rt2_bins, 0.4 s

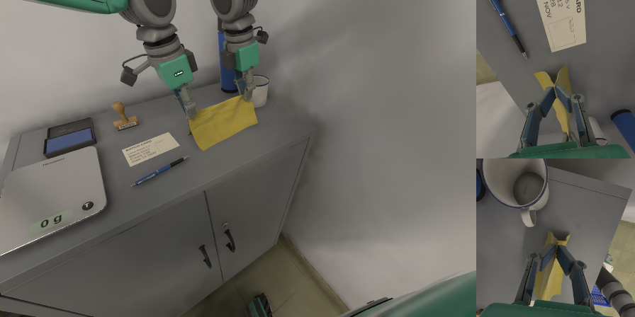R 588 -214 986, 6 -16 -99, -97 -26 -2, 4. L 540 -52 988, 6 -16 -99, 96 27 1, 3. Base. Camera 122 -28 1226, 67 -24 -70, -33 -94 0

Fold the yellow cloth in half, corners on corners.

0 137 131 142 128 126 128 242 137 130 142 129 126 128 242 128 128 128
